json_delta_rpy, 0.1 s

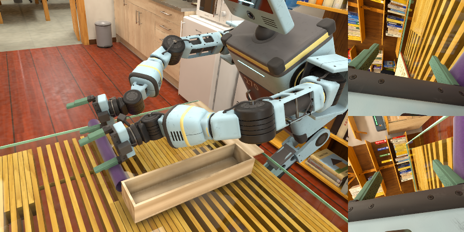R 834 -71 97, 96 -13 -24, -24 -3 -97, 107. L 813 144 96, 96 10 -25, -25 -2 -97, 107. Base. Camera 834 773 617, -34 -78 -53, -93 37 5

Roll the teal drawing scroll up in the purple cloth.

{"right": {"position": {"x": 7.9, "y": 1.3, "z": -0.7}, "grip": 1.00}, "left": {"position": {"x": 8.4, "y": 0.7, "z": -0.7}, "grip": 1.00}}
